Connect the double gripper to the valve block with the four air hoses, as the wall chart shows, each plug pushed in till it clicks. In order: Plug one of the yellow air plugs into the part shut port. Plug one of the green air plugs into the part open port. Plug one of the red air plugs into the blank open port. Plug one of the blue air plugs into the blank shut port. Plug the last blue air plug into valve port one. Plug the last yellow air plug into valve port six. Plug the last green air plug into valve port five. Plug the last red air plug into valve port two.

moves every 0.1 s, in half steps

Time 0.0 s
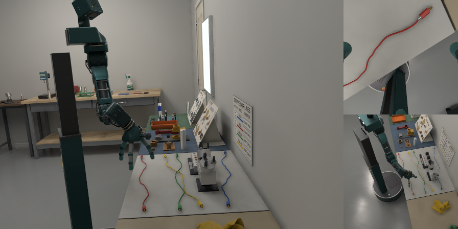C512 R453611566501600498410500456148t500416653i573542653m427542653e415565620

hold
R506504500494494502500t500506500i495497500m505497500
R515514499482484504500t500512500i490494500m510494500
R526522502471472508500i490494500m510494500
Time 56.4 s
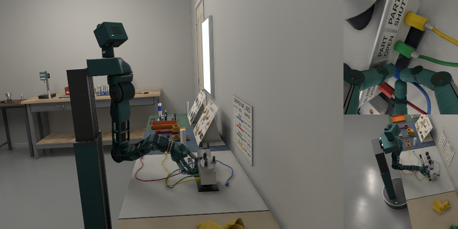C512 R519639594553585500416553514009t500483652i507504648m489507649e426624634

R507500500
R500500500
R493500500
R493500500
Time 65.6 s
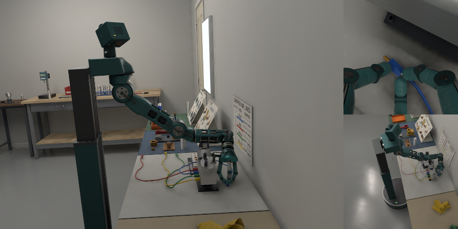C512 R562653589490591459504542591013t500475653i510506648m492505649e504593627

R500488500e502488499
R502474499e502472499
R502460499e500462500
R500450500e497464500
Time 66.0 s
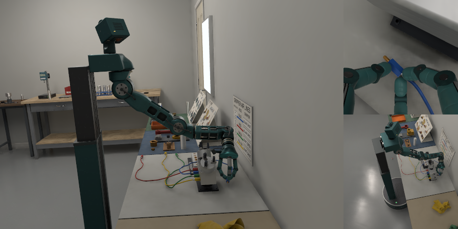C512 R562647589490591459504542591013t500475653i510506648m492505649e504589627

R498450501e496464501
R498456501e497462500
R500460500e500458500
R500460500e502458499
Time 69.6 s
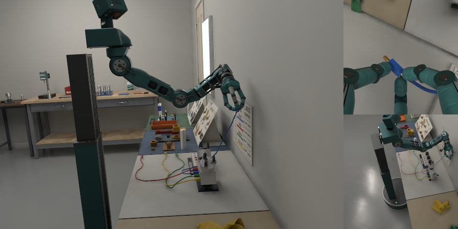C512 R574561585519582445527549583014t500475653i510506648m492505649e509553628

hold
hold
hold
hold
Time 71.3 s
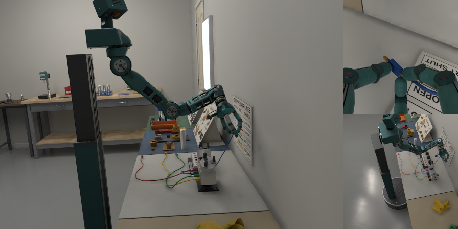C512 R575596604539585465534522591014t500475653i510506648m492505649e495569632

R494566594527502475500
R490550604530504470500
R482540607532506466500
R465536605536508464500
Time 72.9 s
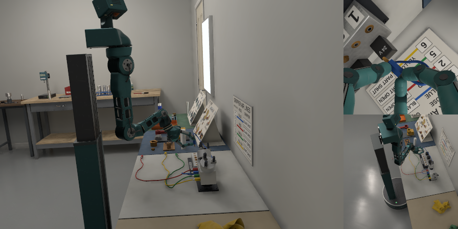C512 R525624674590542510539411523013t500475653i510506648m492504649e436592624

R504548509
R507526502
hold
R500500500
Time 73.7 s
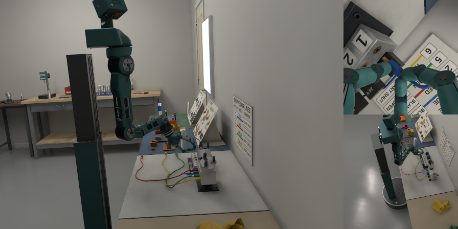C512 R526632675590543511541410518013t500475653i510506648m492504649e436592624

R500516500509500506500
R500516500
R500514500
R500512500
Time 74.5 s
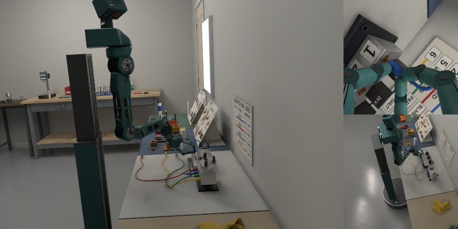C512 R526636675589544513543411514013t500475652i510506648m492505649e435592624

R500512500
R500520500
R499524498
R499526498
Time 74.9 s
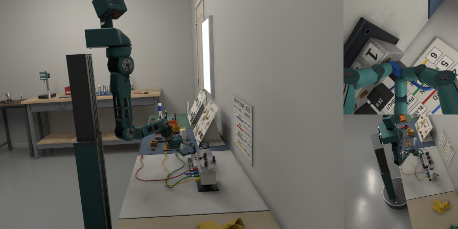C512 R526638675589544513542410514013t500477652i510506648m492505649e436592624

R499530498
R499530498
R499530498
R499528498
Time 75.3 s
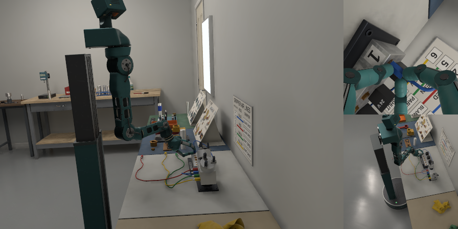C512 R526639675589543513541410513012t500479651i511506648m491505649e436592624

R499520498
R499510498
R499502498
R499496498500500503500
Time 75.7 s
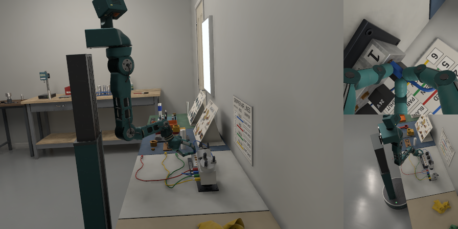C512 R526638675589544513543411514012t500478652i510506648m491505649e436592624

R499494498
Rt500501500
hold
hold
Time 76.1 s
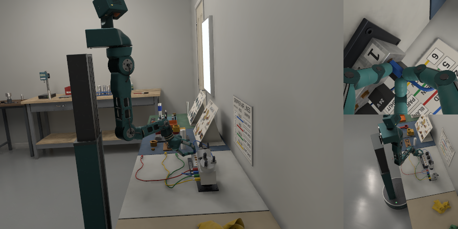C512 R526638675588545513543411514013t500477652i510506648m492505649e435592624

R500506500t500502499
R500516500
R496526498
R496532498
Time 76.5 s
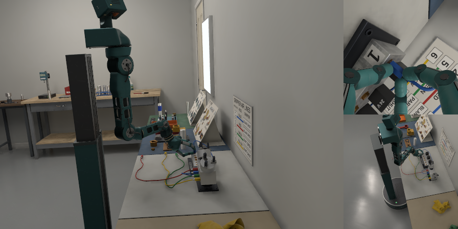C512 R526639675589543514541410513012t500479651i511506648m492505649e436592624

R498532497
R502532496
R503532498
R503530500
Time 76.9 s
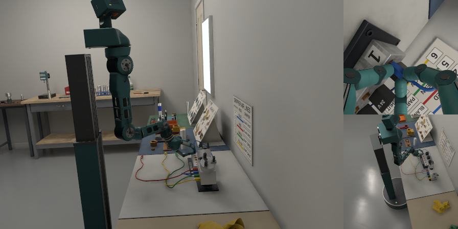C512 R526639675589543514541410513012t500480651i511506648m491505649e436592624

R501530502
R500530503
R497530500
R496530498
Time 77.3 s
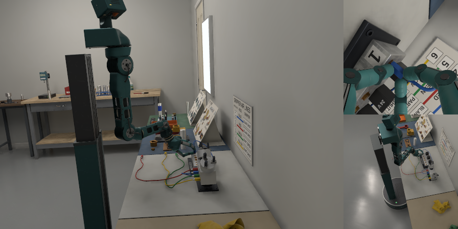C512 R526639675589543514541410513012t500480651i511506648m491505649e436592624

R499530498
R500528500
R500518500
R500508500
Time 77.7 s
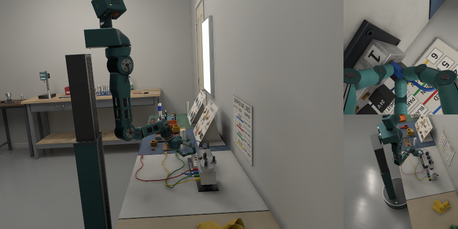C512 R526639675589544514542410514012t500479651i511506648m491505649e436592624

R500500500
R499494498
R499494498
Rt500503499
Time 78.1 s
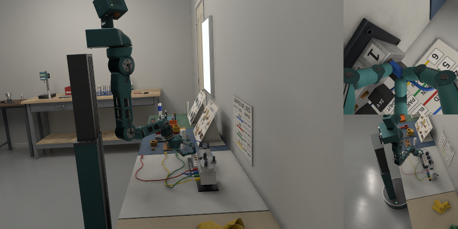C512 R526638675588545513543411514013t500477652i510506648m492505649e435592624

hold
Rm508495495
R500498500m508495495
R500506500
R497516500
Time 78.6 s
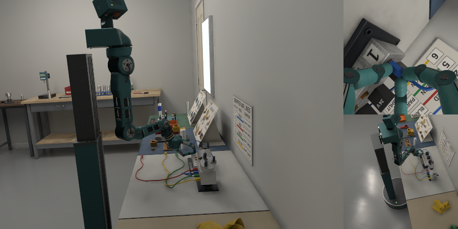C512 R526638675589544513543411514012t500477652i511506648m492505649e436592624

R494526499
R493534498
R498536494
R502534493
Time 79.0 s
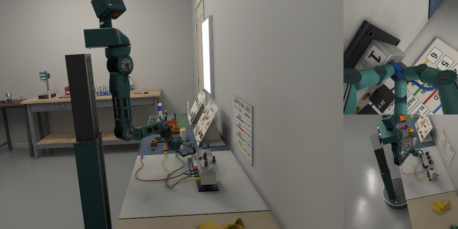C512 R526639675589543514541410513012t500480651i512507648m491505649e435592624

R505532496
R506530501
R502530503
R499530506
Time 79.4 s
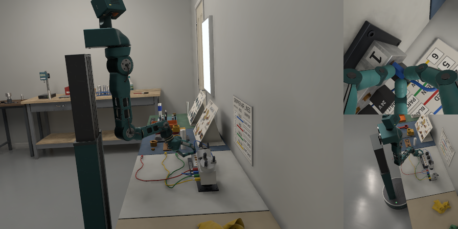C512 R526639675589544513542410513012t500482650i512507649m490506649e436592624

R497530502
R496528498
R499528498
R502524499
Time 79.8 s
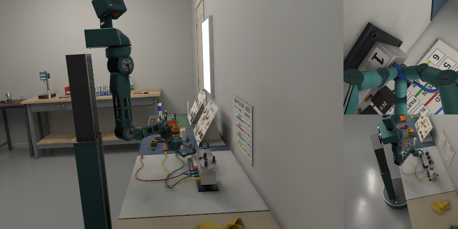C512 R526640675589544513542411514010t500485649i513507649m490506649e436592624

R502510499
R502498499
R503490500
R500484500
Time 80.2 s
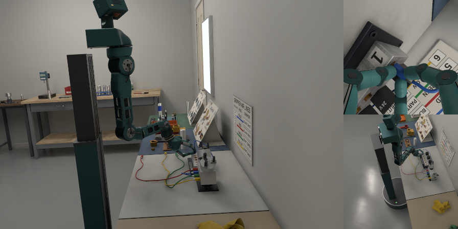C512 R526640675588546513544412515012t500483650i513507649m490506650e436592624

R500484500
hold
Rt500503499i488493492
Rt500501500
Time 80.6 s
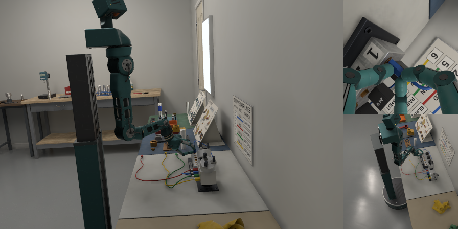C512 R526637675588545513543411514010t500480651i509505647m492505649e435592624

Ri490494493
R500500500498500507500
R500498500496500515500
R500498500497500520500
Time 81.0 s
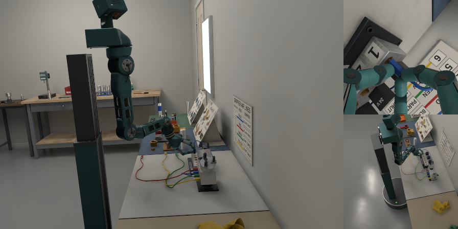C512 R526637675585551512549414516009t500480651i509505647m492505649e437592625

R500498500497500522500
R502498499498500524500
R502498499498500521500
hold
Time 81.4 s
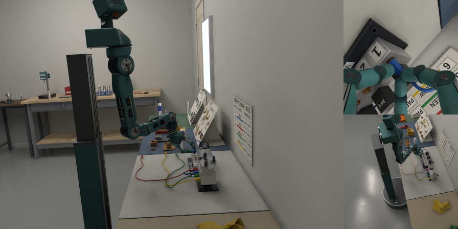C512 R526637675577563512561423517009t500480651i509505647m492505649e442592629

R500502500498500501500
hold
hold
R499508498499500498500
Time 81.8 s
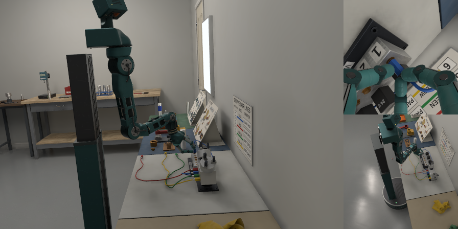C512 R526637675576563512561423517009t500480651i509505647m492505649e442592630

R497514500499500496500
R497522500
R498528501
R501530502
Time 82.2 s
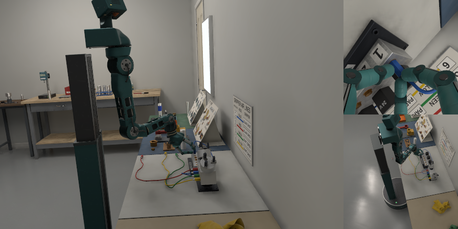C512 R525638675579560511558421517010t500480651i509505647m491505648e441592629

R500532500
hold
R499528498
R502518499
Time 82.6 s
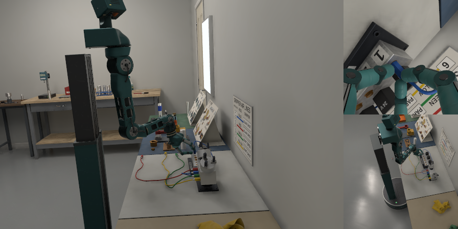C512 R525639675579560512558420517011t500480651i509505646m489506649e441592629

R503508498
R504500499
R504492499
hold
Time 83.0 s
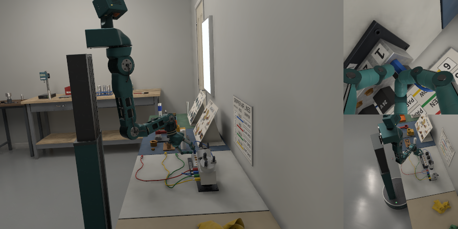C512 R525638675578562511560422518005t500480651i505503644m493504648e441592629

hold
R501498502
hold
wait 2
R500500500t500498501i504503504m498501501
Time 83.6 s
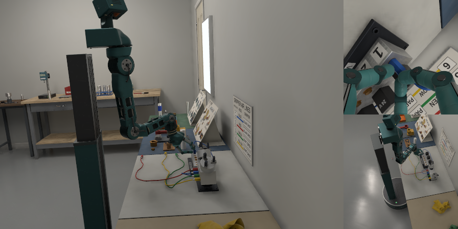C512 R525638675578562511560422518005t500480651i505503644m493504648e441592629

Ri512507508m494504504
Rt500503499i508504506m498501501
Rt500509497i500500502m507496497
Rt500513494i493496497m514492491
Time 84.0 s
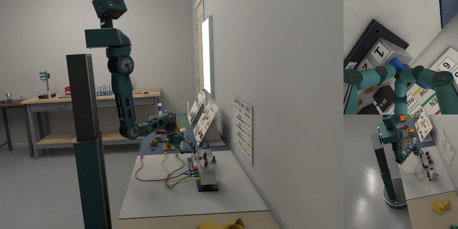C512 R525637675578562511560422518004t500485650i507504647m492504649e441592629

Rt500510496i494496497m511494493
Rt500504498i496498498m509495495
R489496498t500493505i510506506m491505504
R466488495
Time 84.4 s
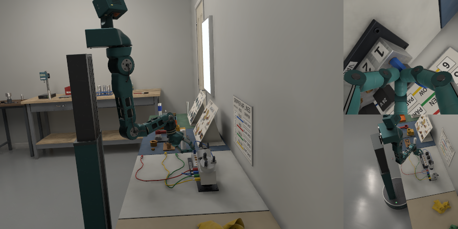C512 R523637675578562511560422518005t500487650i509505649m491505650e440592628

R444494499513510511500
R431506504528522522500
R429514512539530533500
R438518523546536539500
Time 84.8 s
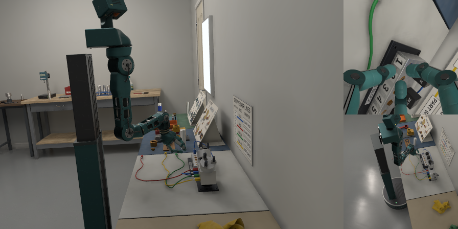C512 R509638676567573514574433490018t500483652i515509652m485509652e435592623

R448518531549540543500
R455516533548542545500
R462512536546542546500
R463510537547542547500
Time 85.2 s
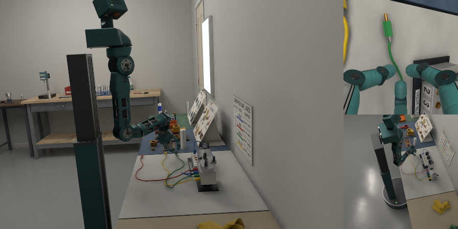C512 R498642684546586523580471447018t500483652i515509652m485509652e433592622

R468506538545542549500
R470506537541540549500
R473502537539540550500
R473500537541542552500
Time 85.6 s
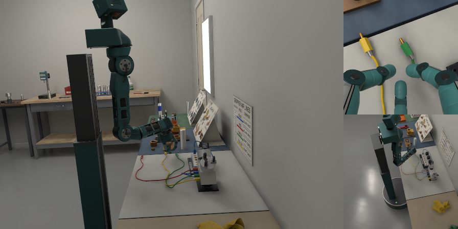C512 R491643693523589539561519423018t500483652i515509652m485509652e432592623

R474500536539540553500
R475500533535540554500
R477498529532536554500
R479498525528532549500
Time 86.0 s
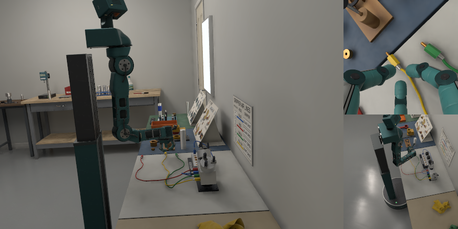C512 R485642700502582558522556420018t500483652i515509652m485509652e431592622

R487508519522524536500
R491522512512516523500
R496522505505508511500
hold
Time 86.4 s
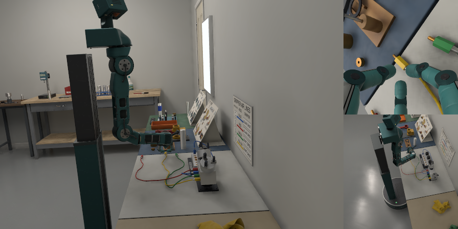C512 R483646703496577564504564424018t500483652i515509652m485509652e431592623

hold
hold
R499512508
R497524517
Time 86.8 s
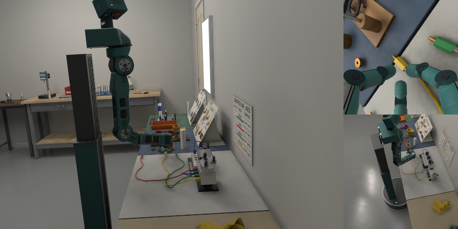C512 R483647704496577564505564424018t500483652i515509652m485509652e432592623

R497526517
R497526510
R500522503
R501514502
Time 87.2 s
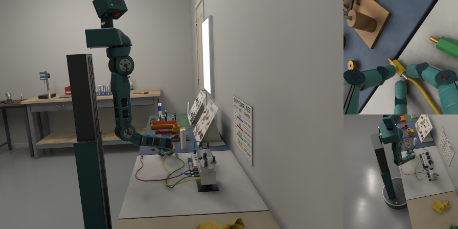C512 R483652706496577564505564424018t500483652i515509652m485509652e435592624

R500506500
R500504500499498498500
hold
R500504500500500500500i500500501m500500501
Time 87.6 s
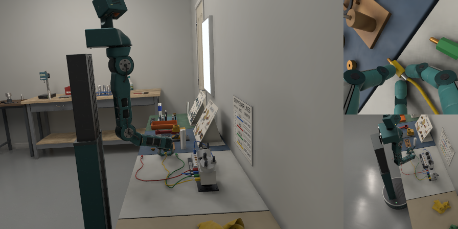C512 R483653706496577564506564424017t500483652i515508652m485508652e435592624

hold
hold
Ri493496500m507496500
Ri486492492m514492492
Ri488493492m512493492
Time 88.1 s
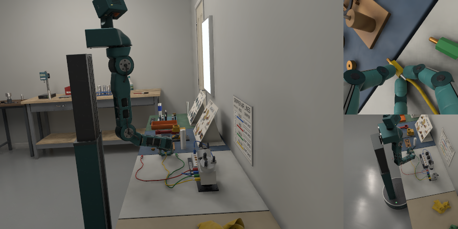C512 R483653706496577564506564424010t500483652i510506652m490506652e435592624

Ri491496494m509496494
Ri492497495m508497495
Ri492497496m508496496
Ri492497496m508496496
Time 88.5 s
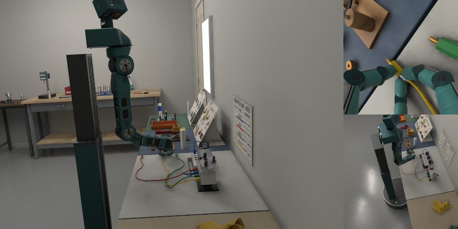C512 R483653706496577564506564424010t500483652i510506650m490506651e435592624

hold
hold
Ri487492491m513492491
hold
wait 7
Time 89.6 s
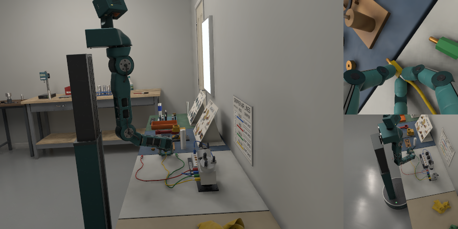C512 R483653706496577564506564424009t500483652i509505650m491505650e435592624

R499478498
R504454495499498496500
R517446475491490477500
R532450452484480457500
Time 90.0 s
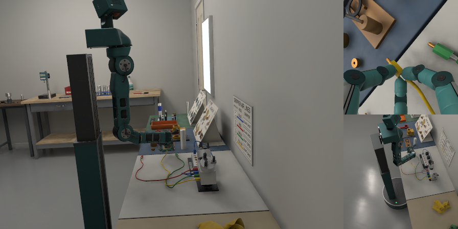C512 R485644702502579561517560421009t500483652i509505650m491505650e432592623

R542460435477472448500
R549468425469470444500
R550474419462470441500
R549476417457468442500
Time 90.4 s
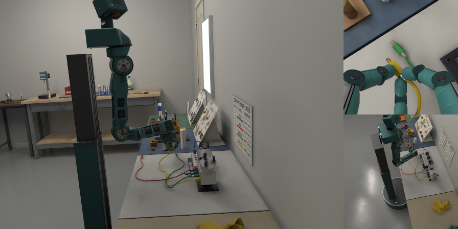C512 R496637685526586544553525419009t500483652i509505650m491505650e429591623

R549476415454468444500
R551476411454470447500
R551476411452470448500
R551474408449468451500
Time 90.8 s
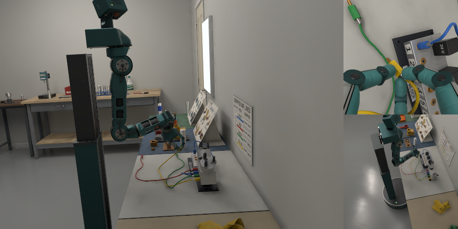C512 R508632666552582524571474434009t500483652i509505650m491505650e428591623

R550474406444468454500
R551476403442468458500
R548478400441466464500
R546484400440466469500
